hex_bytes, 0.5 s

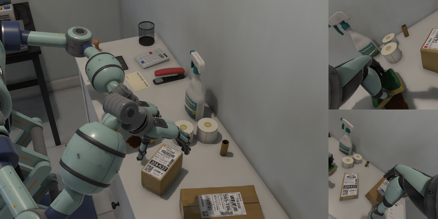R 6 723 627, 0 100 -1, 93 1 37, 96, tips 15 -12 123, 21 106 124, 4 106 125, -13 107 122. L -40 963 942, 0 100 0, -86 0 -52, 42, tips 15 -13 125, 21 -71 125, 4 -71 125, -13 -67 122. Camera 1012, 1 68 74, 100 -2 0

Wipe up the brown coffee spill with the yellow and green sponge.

8008008008008008000008008008008008008008008008008008008008028228E8800800800BD98017E680A801814809800800800800800800
